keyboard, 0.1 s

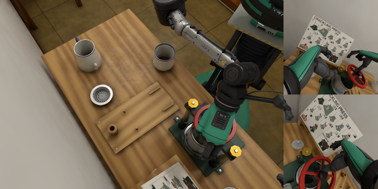R 181 621 146, 1 100 0, -42 0 -91, 76, tips 28 5 125, 23 96 126, 6 96 126, -10 40 66, -21 39 60. L 353 596 71, -82 42 40, 44 0 90, 53, tips 14 -13 125, 23 -80 126, 6 -81 126, -10 -40 66, -21 -39 60. Base. Camera 917, -3 91 42, 100 3 0

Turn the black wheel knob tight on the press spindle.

R> d1 w6 z5 thumb -1 -1 0
